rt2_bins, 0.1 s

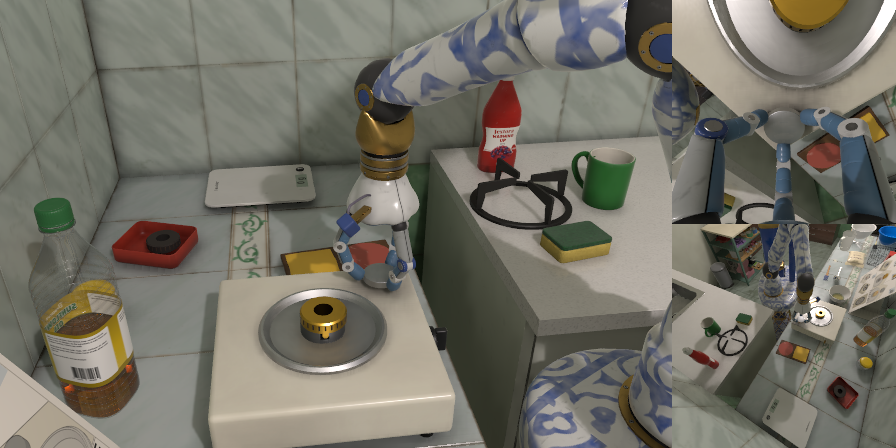R 410 196 79, 0 0 -100, 100 -9 0, 42, tips 0 -29 146, 26 15 146, -26 14 146. Camera -135 630 552, 72 -48 -50, -56 -83 -1

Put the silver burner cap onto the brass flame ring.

0 128 128 128 128 128 128 207 128 128 128 128 128 128 128 128 128
